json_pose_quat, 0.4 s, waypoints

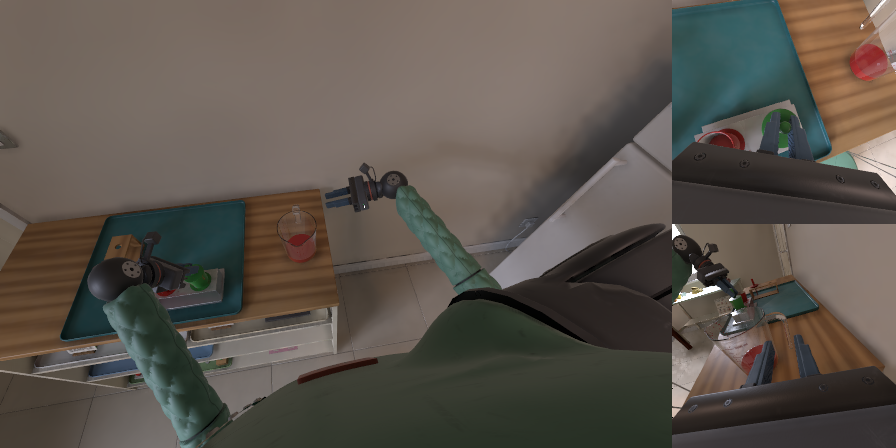R 660 -248 143, 31 92 -25, 95 -32 -1, 28. L 598 197 132, 39 -40 -83, -70 -71 1, 13. Base. Camera 125 -33 825, 53 -23 -82, -41 -91 0
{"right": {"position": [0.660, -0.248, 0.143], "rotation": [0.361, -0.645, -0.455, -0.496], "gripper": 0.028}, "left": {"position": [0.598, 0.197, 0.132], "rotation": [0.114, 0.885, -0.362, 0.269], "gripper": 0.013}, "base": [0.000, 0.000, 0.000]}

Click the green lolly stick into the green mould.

{"right": {"position": [0.660, -0.247, 0.142]}, "left": {"position": [0.598, 0.197, 0.128], "gripper": 0.000}}
